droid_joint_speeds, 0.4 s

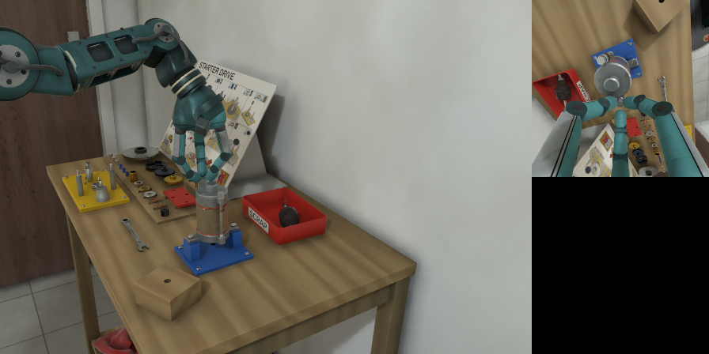R joints -15 27 71 -37 -81 -109, 568 65 158, 4 1 -100, -59 81 -2, 13, tips 0 -15 152, 13 7 152, -13 7 152. Torso joints 839. Base. Camera 187 -659 494, 54 75 -39, 81 -58 2

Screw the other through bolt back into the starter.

[0.24, -0.26, 0.40, 1.14, 0.80, -2.19, 0.92, 0.000, 0.007, 0.002, -0.006, -0.002, 0.002, 0.006, -0.001, 0.000, 0.000, 0.000, 0.000, 0.000]
